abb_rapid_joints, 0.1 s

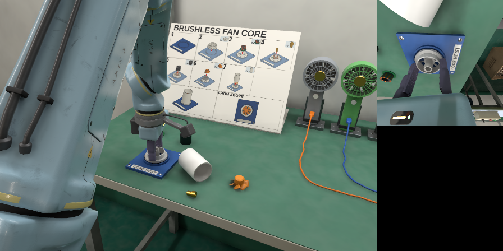R joints -3 37 20 109 -32 43 -79, 524 148 34, 0 0 -100, -97 -25 0, 44. Torso joints 429. Camera 23 -191 421, 80 39 -46, 44 -90 0
MoveAbsJ [-2.8,37.2,20.5,109.1,-31.8,43.0,-79.5], vmax, fine, tool0;
g_MoveTo 44.0;
Set_torso [429.2];

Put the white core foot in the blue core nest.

MoveAbsJ [-2.9,37.6,20.3,109.2,-31.9,42.5,-79.1], vmax, fine, tool0;
g_MoveTo 42.0;
